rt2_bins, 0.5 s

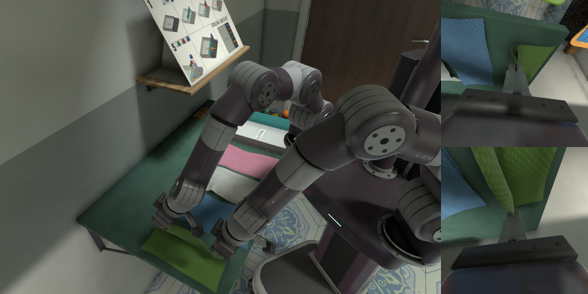R 560 -162 57, 35 -38 -86, 77 64 3, 2. L 442 -15 57, 26 -29 -92, 78 63 2, 2. Base. Camera 565 320 704, -29 -71 -64, -92 39 -1

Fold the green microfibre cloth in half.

0 114 116 111 128 126 128 255 113 116 111 128 126 128 255 128 128 128
